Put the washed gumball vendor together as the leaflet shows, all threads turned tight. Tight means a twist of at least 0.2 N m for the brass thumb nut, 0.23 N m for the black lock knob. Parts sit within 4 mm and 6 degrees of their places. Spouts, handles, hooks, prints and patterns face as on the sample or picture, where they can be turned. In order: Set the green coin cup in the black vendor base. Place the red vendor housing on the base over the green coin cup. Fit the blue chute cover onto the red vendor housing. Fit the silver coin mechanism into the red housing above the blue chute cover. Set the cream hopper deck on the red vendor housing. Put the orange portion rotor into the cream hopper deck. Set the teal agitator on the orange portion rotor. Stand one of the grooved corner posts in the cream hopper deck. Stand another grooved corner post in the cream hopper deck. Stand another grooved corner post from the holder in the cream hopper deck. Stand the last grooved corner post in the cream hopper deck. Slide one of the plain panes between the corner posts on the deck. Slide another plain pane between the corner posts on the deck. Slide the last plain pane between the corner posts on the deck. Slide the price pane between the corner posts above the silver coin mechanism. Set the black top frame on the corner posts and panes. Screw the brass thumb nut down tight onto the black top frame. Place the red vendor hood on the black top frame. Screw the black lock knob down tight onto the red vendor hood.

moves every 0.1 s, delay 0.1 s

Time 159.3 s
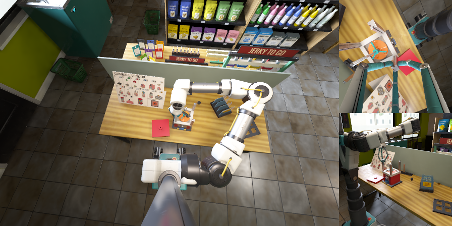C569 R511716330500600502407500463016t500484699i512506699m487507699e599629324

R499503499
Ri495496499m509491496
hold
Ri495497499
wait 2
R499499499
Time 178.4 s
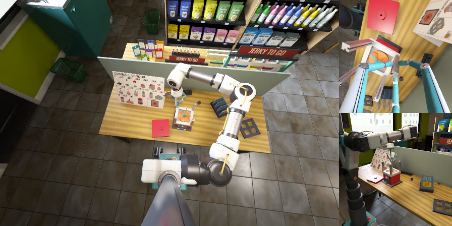C569 R517724361511599496521502598016t500487699i513508700m488507699e590641331

hold
R499501499
R499504499
R499506499
R499505499
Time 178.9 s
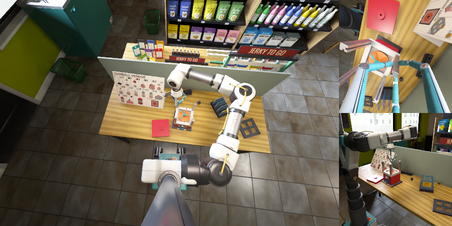C569 R517725361511599496521502598016t500487699i513508700m488507699e590642331

R499503499
hold
R499500499
Rt500503499i486497495
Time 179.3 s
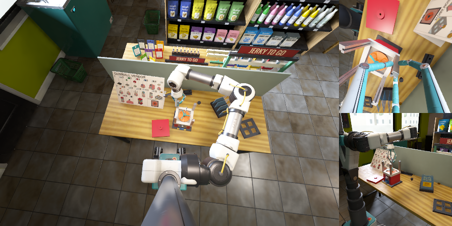C569 R517727361511599496521502598016t500487699i513508700m488507699e590643331

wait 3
Rt500502499i490497496m509497497
Rt500501500i497499499m503499499
Rt500499500i501500500m499500500
Rt500499500i501501500m499501500
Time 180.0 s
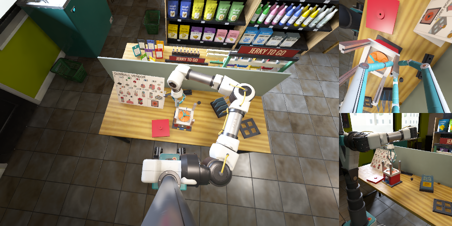C569 R518727361511599496521502598018t500486699i514508699m486507700e590643331

Rt500498500i501501500m499501500
Rt500497500i502502500m498502500
Rt500496500i503502500m496503500
Rt500496501
Rt500497501i502501500
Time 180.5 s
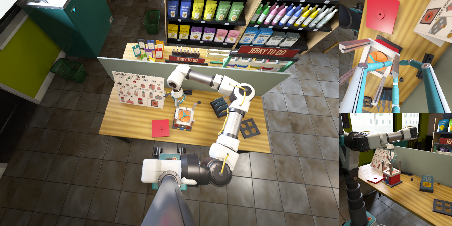C569 R518727361511599496521502598023t500483699i516510699m485509700e591643331

Rt500498501
hold
Rt500499500
R499497499
